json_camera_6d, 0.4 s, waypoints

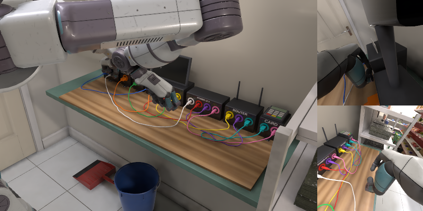R 29 9 1130, 20 73 66, 74 32 -59, 13, tips 24 35 133, 26 82 135, 9 54 93. L -268 -167 1615, -6 63 78, 80 50 -34, 0, tips 23 -45 133, 27 -69 136, 9 -56 78. Base. Camera 730, 0 -86 -51
{"right": {"position": [0.029, 0.009, 1.130], "rotation": [0.639, -0.605, 0.475, 0.742, 0.322, -0.588], "gripper": 0.013, "thumb": [0.024, 0.035, 0.133], "index": [0.026, 0.082, 0.135], "middle": [0.009, 0.054, 0.093]}, "left": {"position": [-0.268, -0.167, 1.615], "rotation": [0.600, -0.599, 0.530, 0.797, 0.500, -0.338], "gripper": 0.000, "thumb": [0.023, -0.045, 0.133], "index": [0.027, -0.069, 0.136], "middle": [0.009, -0.056, 0.078]}, "base": [0.000, 0.000, 0.000]}

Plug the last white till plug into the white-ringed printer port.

{"right": {"position": [0.031, 0.009, 1.132], "rotation": [0.639, -0.604, 0.476, 0.742, 0.322, -0.588], "gripper": 0.013, "thumb": [0.024, 0.035, 0.133], "index": [0.025, 0.082, 0.136], "middle": [0.009, 0.054, 0.093]}, "left": {"position": [-0.267, -0.168, 1.617], "rotation": [0.586, -0.589, 0.557, 0.806, 0.493, -0.327], "gripper": 0.000, "thumb": [0.028, -0.069, 0.119], "index": [0.032, -0.044, 0.119], "middle": [0.009, -0.056, 0.078]}, "base": [0.000, 0.000, 0.000]}
